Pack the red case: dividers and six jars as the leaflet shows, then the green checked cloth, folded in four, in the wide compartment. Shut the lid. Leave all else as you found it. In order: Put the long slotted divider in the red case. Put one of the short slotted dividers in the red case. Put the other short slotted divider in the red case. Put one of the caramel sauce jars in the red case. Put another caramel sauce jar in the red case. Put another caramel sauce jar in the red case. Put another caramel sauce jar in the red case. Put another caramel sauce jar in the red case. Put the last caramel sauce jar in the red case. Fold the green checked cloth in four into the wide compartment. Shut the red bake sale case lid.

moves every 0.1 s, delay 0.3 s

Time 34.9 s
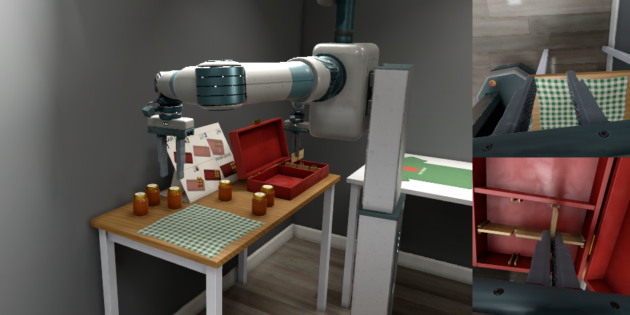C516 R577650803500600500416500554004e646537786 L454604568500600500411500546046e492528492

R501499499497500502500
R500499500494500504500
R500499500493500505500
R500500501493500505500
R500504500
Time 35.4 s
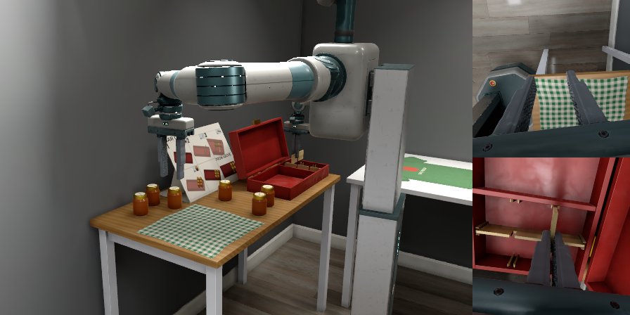C516 R577652803499600499416500554004e646538786 L454604568500600500411500546046e492528492

R501508500
R501509501
R502507502501500500500
R502506501503500498500
R501506500506500497500
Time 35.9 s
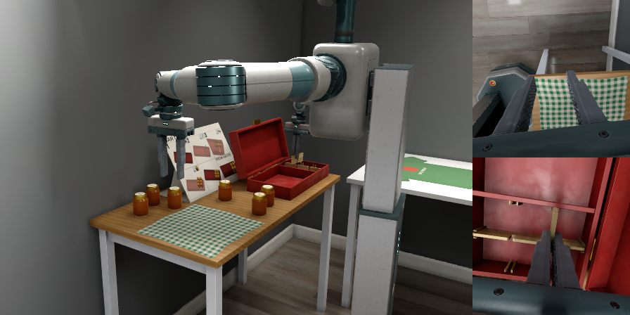C516 R576654803494599492416500554004e646538786 L454604568500600500411500546046e492528492

R501507498507500495500
R500509498507500496500
R500512498
R500515498
R500518499
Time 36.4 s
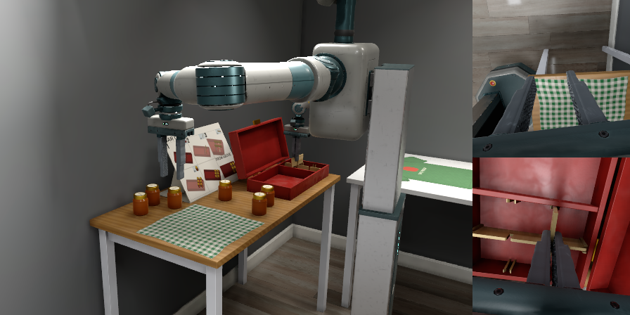C516 R577657803498600498416500554004e644539787 L454604568500600500411500546046e492528492

R500519499
R500516499
R500512500
R501510499
R501508499
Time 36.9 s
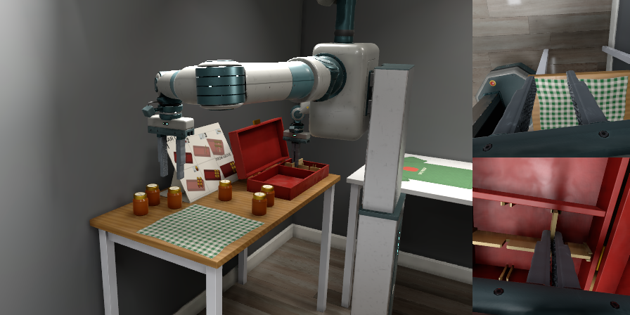C516 R577663803500600500416500554004e640541788 L454604568500600500411500546046e492528492

R501505499
hold
hold
R501501500500500500518
hold
hold
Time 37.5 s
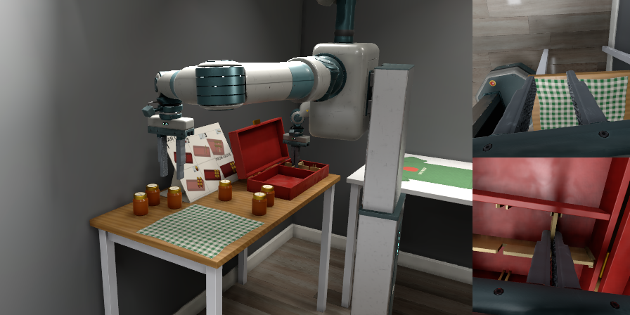C516 R576668803500600500416499554004e638543788 L454604568500600500411500546046e492528492

hold
R501497499
R501488499
R500477499
R500464499500501500500
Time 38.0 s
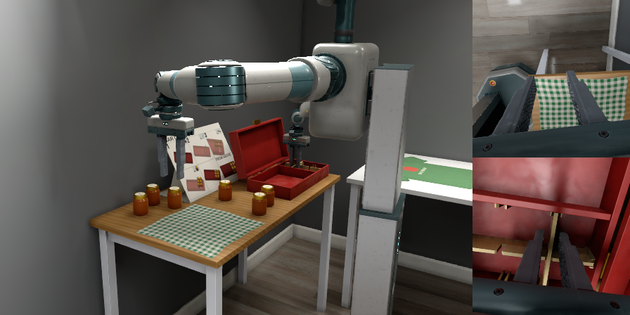C516 R576668803500600500416500554022e638543788 L454604568500600500411500546046e492528492

R500454499500503500503
R501442499500508500500
R500432499500513500500
R501423499500518500500
R501419499500520500504
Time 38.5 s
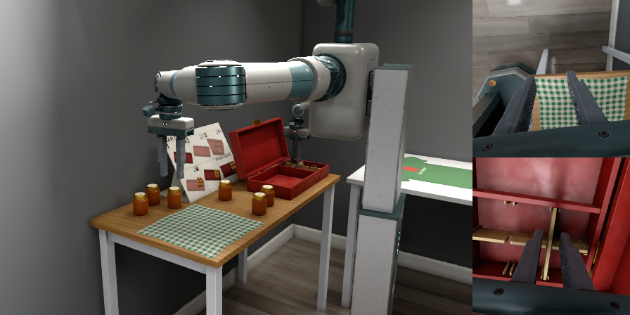C516 R576656803500600501417499556025e643540787 L454604568500600500411500546046e492528492

R500416500499521500500
R496417501499522499503
R485421506499524499500
R471428511499526499500
R453444518499526500500
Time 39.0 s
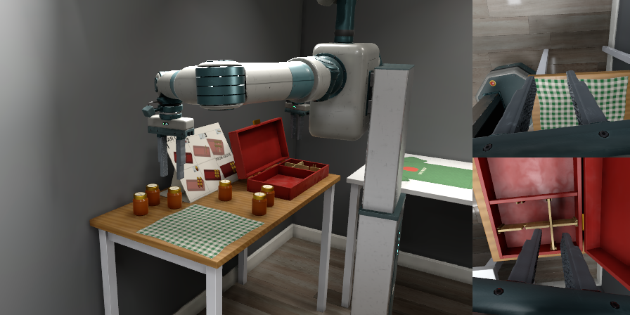C516 R576625803499600501434499575032e655532783 L454604568500600500411500546046e492528492

R438461524500526500505
R428479528500524500500
R423491530500523500500e419506523
R423499530500522500500e415502518
R424504530501522500505
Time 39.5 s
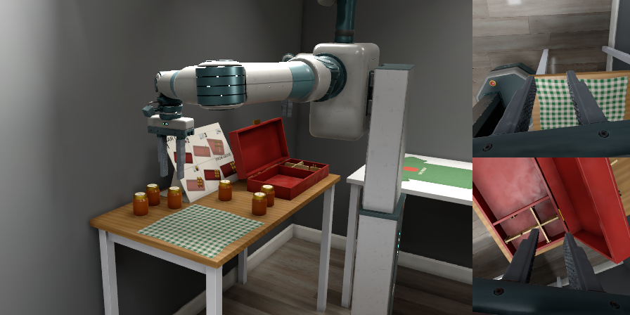C516 R560600810500600500464500593037e646533787 L454604568500600500411500546046e492528493

R428516528502524500500
R434531526502526500500
R450552520502526500500
R467568513501526500505
R483579507501524501500
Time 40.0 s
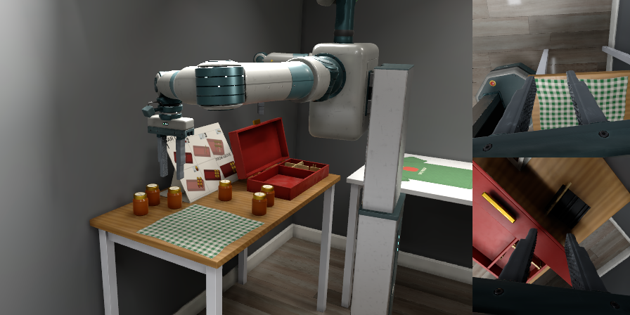C516 R532601821500600499493501600042e612535793 L454604568500600500411500546046e492528492

R494582503502522501500
R499578501502519501500
R501570500501516501500
R501555500501511501500
R501541500501506501500
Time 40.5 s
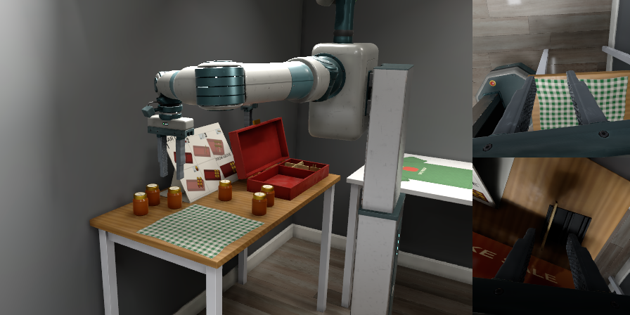C516 R517630826501600499531501595047e593546791 L454604568500600500411500546046e492528492

R501523500
hold
R502502499
hold
hold
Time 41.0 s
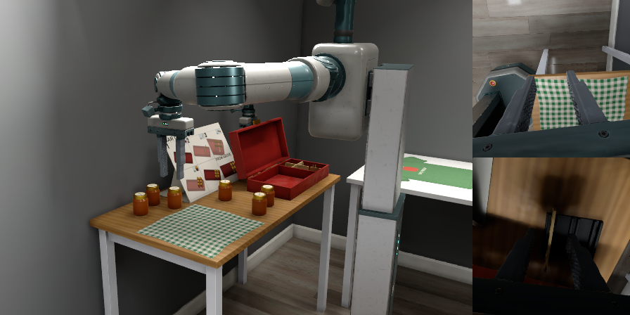C516 R517650826500600500543500590047e589556789 L454604568500600500411500546046e492528492

hold
R500507500500500500494
R501515500500500500485
R501525500
R501530500
R501531500
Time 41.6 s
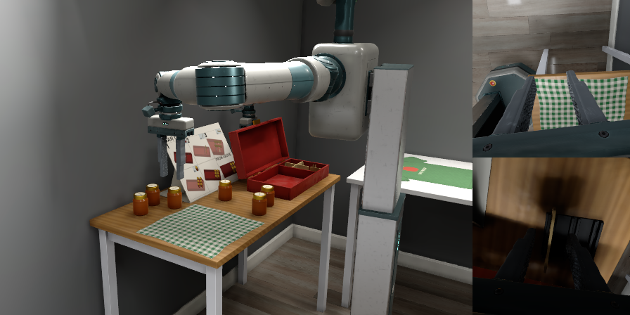C516 R518650826500600500543500590043e590556789 L454604568500600500411500546046e492528492

R500529500
R501525500
R500520499500500500497
R501513499
R501506499
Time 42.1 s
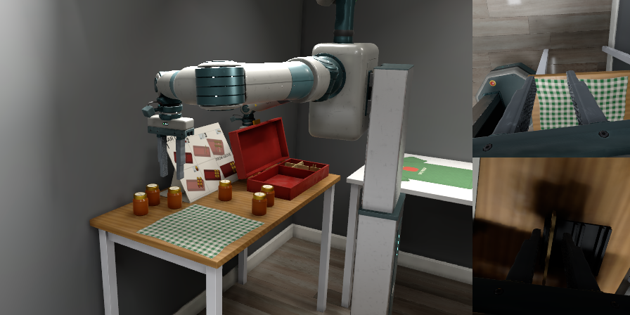C516 R518662827500600500543500590032e586562786 L454604568500600500411500546046e492528492

hold
hold
R501499500501500500471
hold
hold
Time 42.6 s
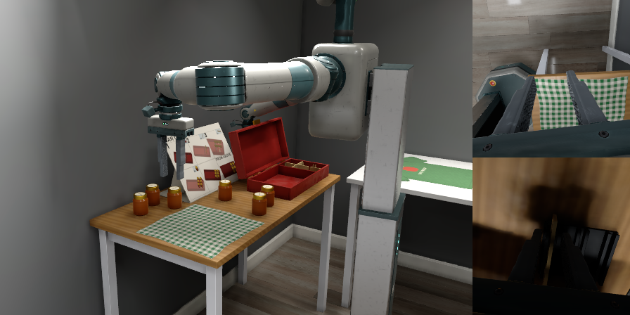C516 R517668827500600500543500590029e583566785 L454604568500600500411500546046e492528492

hold
hold
R501499499
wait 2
R499489500e496492502
R497478501e500487503
R496465503e501481506
